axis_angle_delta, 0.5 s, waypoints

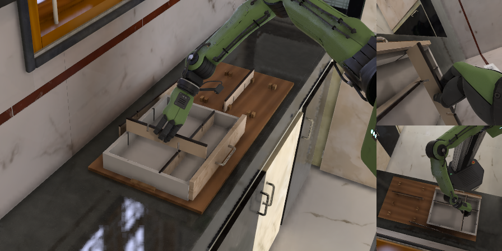R 457 -463 103, 37 -18 -91, 46 89 2, 0, tips 16 39 123, 20 55 126, 4 51 125, -13 48 121. Base. Camera 787 744 1017, -25 -78 -57, -96 27 5

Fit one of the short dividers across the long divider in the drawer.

position: 0.0 -0.1 -1.6; rotation: 0.78 0.15 0.61 0.1; thumb: 0.4 3.1 -1.6; index: -0.1 -2.3 -1.1; middle: 0.0 -1.0 -0.5; ring: 0.1 -0.3 -0.2
